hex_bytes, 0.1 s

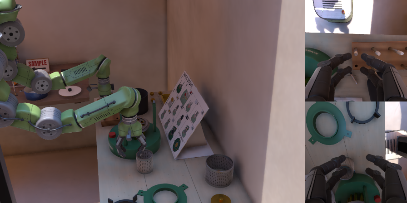R -106 875 1167, 0 100 0, -100 0 -2, 46, tips 18 -31 147, 18 31 147, -18 31 146, -18 -31 146. L -268 926 1627, 0 100 0, -17 0 98, 20, tips 18 18 146, 18 -18 146, -18 -18 146, -18 18 146. Base. Camera 1034, -1 48 88, 100 2 0

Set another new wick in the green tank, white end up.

800800800800800800A278008008008008008008008008008008008007FE7FC842800800800D6E800800800800800800800800800800800800800800800
